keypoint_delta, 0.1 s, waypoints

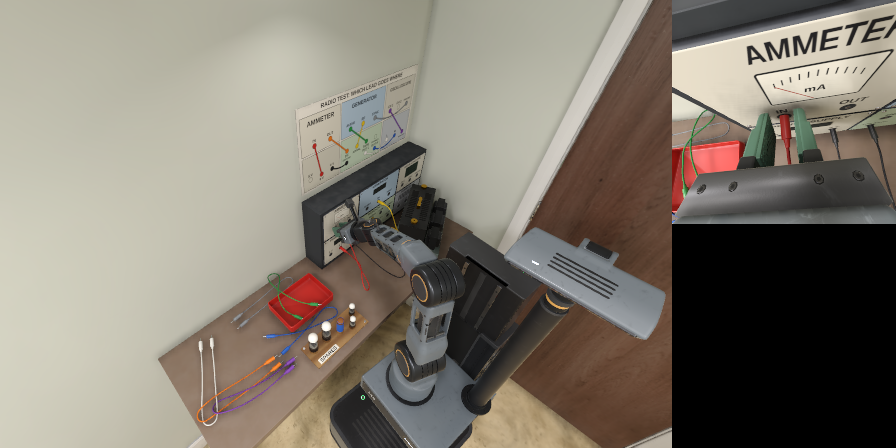R 21 843 874, -59 53 61, 71 -1 70, 25. Base. Camera 1039, 1 68 73, 100 -1 0

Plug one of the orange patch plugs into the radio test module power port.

R500499500500501500500502500
